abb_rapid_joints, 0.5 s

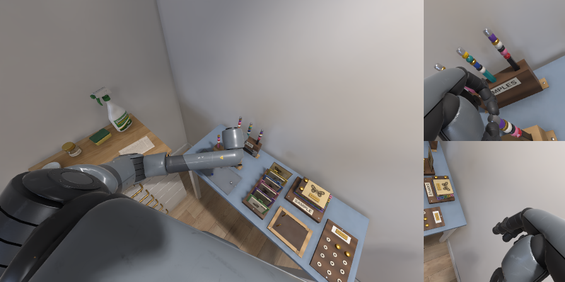R joints 62 138 -79 68 -43 86 112, 253 -681 1362, -25 -12 -96, 93 24 -28, 96, tips 17 -13 122, 29 106 123, 6 107 125, -18 107 121. L joints 26 32 -55 104 7 -71 61, 549 56 956, 1 2 -100, -100 10 -1, 0, tips 16 -34 107, 25 -56 108, 6 -44 67, -13 -40 59. Torso joints 813. Base. Head 22 53. Camera 119 28 1559, 56 22 -80, 37 -93 0
T_ROB_R: MoveAbsJ [61.7,138.2,-79.1,67.9,-42.9,86.2,112.0], vmax, fine, tool0;
T_ROB_R: g_MoveTo 96.0;
T_ROB_R: Set_thumb [16.8,-12.7,121.9];
T_ROB_R: Set_index [29.1,106.0,123.5];
T_ROB_R: Set_middle [5.6,107.0,124.6];
T_ROB_R: Set_ring [-18.0,106.8,121.1];
T_ROB_L: MoveAbsJ [26.1,32.2,-55.3,104.4,6.9,-71.4,60.8], vmax, fine, tool0;
T_ROB_L: g_MoveTo 0.2;
T_ROB_L: Set_thumb [15.7,-33.6,106.9];
T_ROB_L: Set_index [24.8,-56.4,108.2];
T_ROB_L: Set_middle [5.6,-44.2,66.9];
T_ROB_L: Set_ring [-13.3,-40.1,58.7];
Set_torso [812.8];
Set_base [0.0,0.0,0.0];
Set_head [21.8,52.9];

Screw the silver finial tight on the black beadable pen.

T_ROB_R: MoveAbsJ [61.6,138.0,-78.9,67.7,-43.0,86.3,112.1], vmax, fine, tool0;
T_ROB_R: Set_index [29.1,105.9,123.5];
T_ROB_L: MoveAbsJ [42.6,47.6,-63.4,101.8,61.9,-44.2,-4.8], vmax, fine, tool0;
T_ROB_L: g_MoveTo 0.0;
T_ROB_L: Set_thumb [20.3,-52.7,96.3];
T_ROB_L: Set_index [23.8,-38.4,96.2];
T_ROB_L: Set_middle [5.6,-45.2,62.9];
T_ROB_L: Set_ring [-13.3,-41.6,56.8];
